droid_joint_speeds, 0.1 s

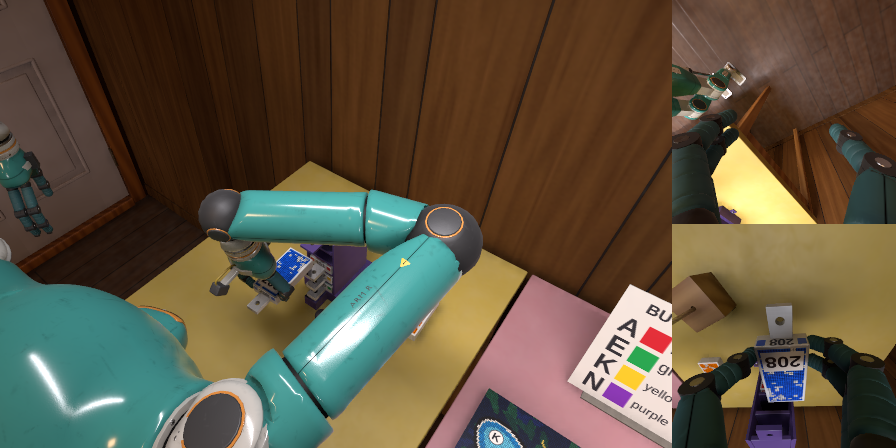R joints 116 49 -77 134 88 -89 27, 353 -53 152, 23 -3 -97, 12 99 0, 50, tips 0 -35 145, 12 31 146, -12 31 146. L joints 86 135 -74 130 -67 73 62, 281 459 170, 3 -4 -100, 68 73 -1, 102, tips 0 60 146, 12 -59 147, -12 -59 147. Torso joints 429. Base. Camera -24 -402 832, 61 34 -72, 48 -88 0

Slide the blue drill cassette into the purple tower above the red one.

[-0.07, 0.19, 0.01, -0.01, 0.03, 0.01, -0.16, 0.72, 0.000, 0.000, 0.000, 0.000, 0.000, 0.000, 0.000, 0.000, 0.000, 0.00, 0.00, -0.01, 0.00, 0.00, 0.00, -0.01, 0.19, 0.000, 0.000, 0.000, 0.000, 0.000, 0.000, 0.000, 0.000, 0.000, 0.000, 0.000, 0.000, 0.00]
